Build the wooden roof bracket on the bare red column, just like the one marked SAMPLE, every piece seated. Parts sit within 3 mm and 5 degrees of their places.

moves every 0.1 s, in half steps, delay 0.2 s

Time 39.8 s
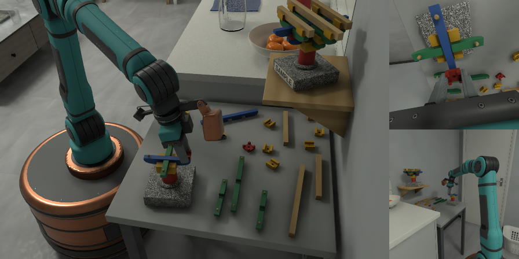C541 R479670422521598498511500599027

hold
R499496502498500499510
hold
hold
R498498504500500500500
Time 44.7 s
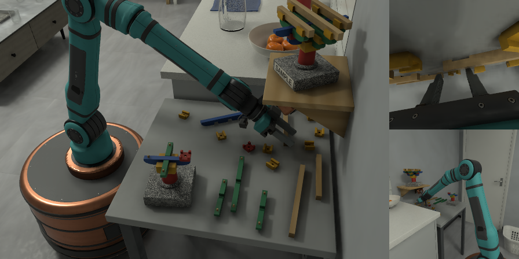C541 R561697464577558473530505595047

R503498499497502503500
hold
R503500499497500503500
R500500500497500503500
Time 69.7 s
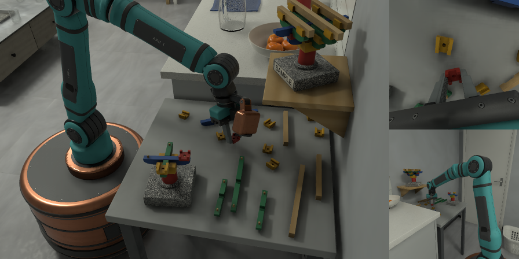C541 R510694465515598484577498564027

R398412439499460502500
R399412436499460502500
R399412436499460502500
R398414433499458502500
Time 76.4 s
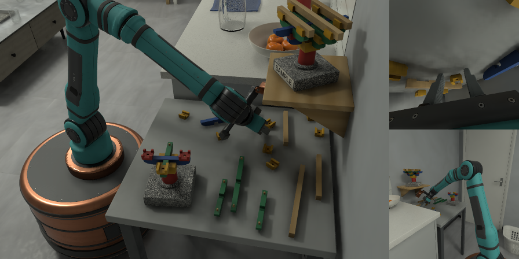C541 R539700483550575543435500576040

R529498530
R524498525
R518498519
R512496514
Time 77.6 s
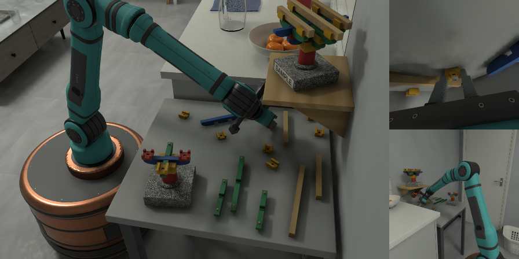C541 R547701490550575543434500575027

R494496498
R485494489
R471494477
R467494475
R475494481
hold
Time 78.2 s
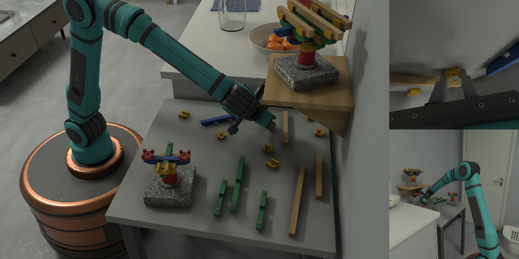C541 R544700488550575544434500575027

hold
hold
R483494495
R467492486
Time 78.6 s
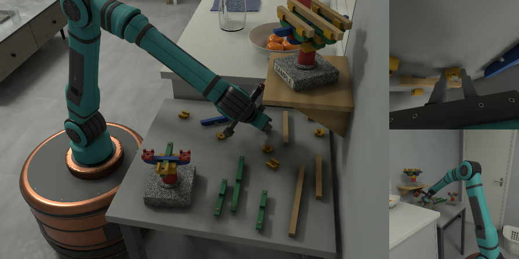C541 R542700486549575543434500575027

R446486479499498497500
R430484477500496496500
R414478477500494496500
R401472478500490496500
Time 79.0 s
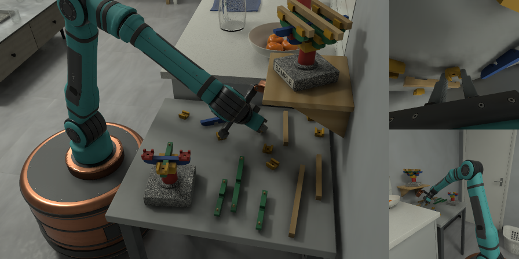C541 R535699483550575544433501575027

R392452474498484499500
R388434468497476501500
R388416461497468503500
R389408453496462505500
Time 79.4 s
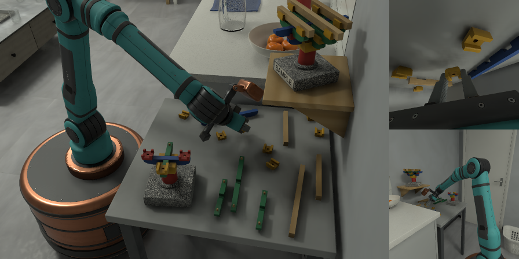C541 R521694479549574546429503571027

R391410445496462505500
R393416435496462505500
R393426424498462504500
R395432414500460504500
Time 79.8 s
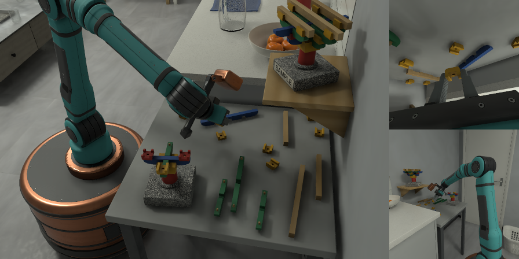C541 R501679470537576554416503554027

R399440405501460503500
R401444400503460503500
R404450399503460503500
R408452400503462503500
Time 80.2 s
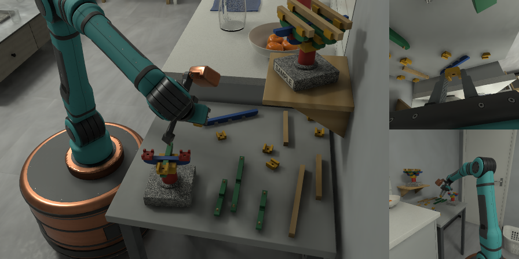C541 R487670458526576559407503537027

R420462412500466504500
R433470428500472504500
R454490450501480503500
R473504471
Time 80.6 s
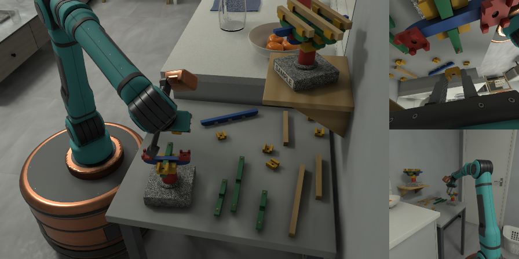C541 R471662441511576564401501516027

R486512487
hold
hold
hold
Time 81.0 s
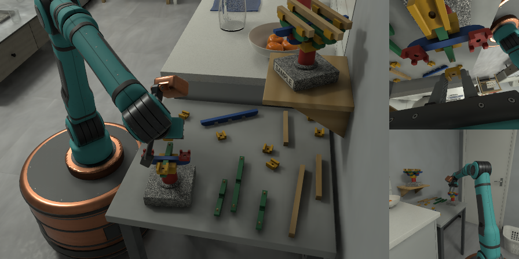C541 R468664437507575566401500511027

hold
R499508502
R498518504
R498524504
R498522504
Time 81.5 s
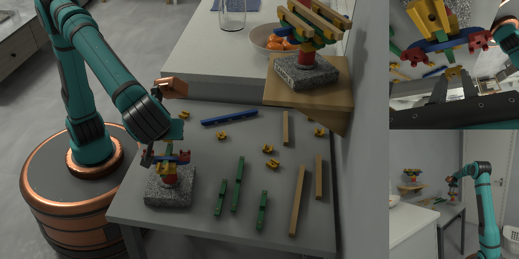C541 R468664437507575565401500511027

R498516504
R499510502
R499506502
hold
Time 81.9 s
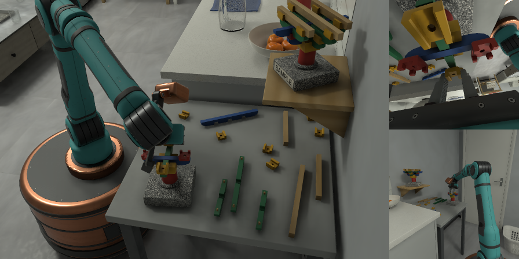C541 R468668437507575565401500511027

hold
hold
R497498501
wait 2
R498498504498498499510
hold
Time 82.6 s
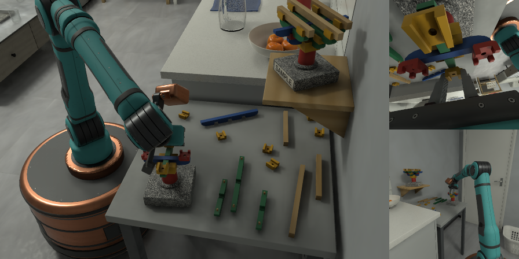C541 R468669437507575565401500511027

hold
R497496501500500500500
R497488501
R500470500
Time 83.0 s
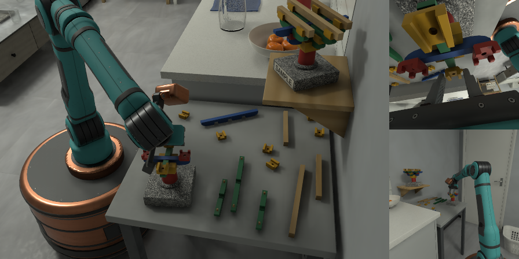C541 R468669437507576565401500510037

R506458500498502499500
R518454499493502501500
R542466494484502502500
R572484489474504504500
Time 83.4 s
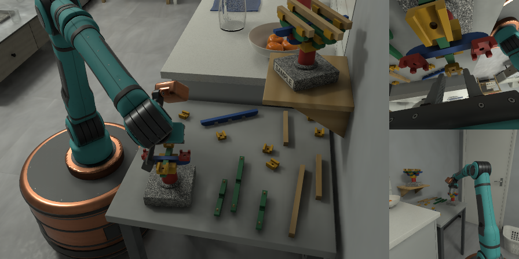C541 R468666437507576565401500510037

R596510484464506504494
R609536483455506505500
R611560480450506505494
R608576476448506504500
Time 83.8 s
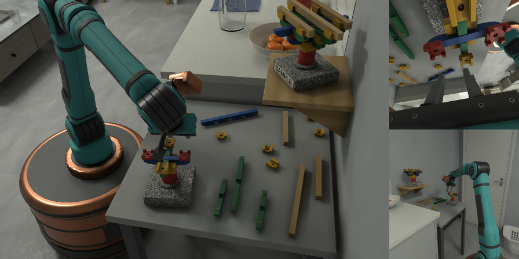C541 R480664435506585553401499513031

R604588470448508504500
R599592466448508504500
R593590465450508505500
R586584467455506505500
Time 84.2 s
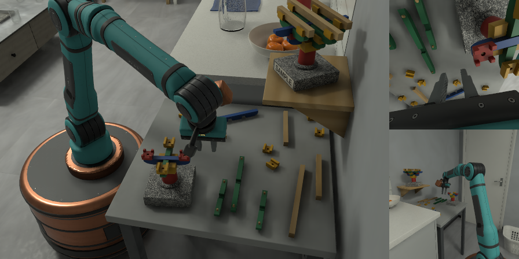C541 R495674431504595531401499516028

R570570473464506504500
R551552482475504502500
R531536489486502503500
hold
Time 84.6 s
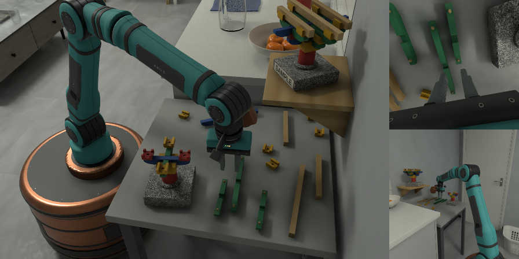C541 R510688425501600506402500520028

hold
hold
hold
R501516503
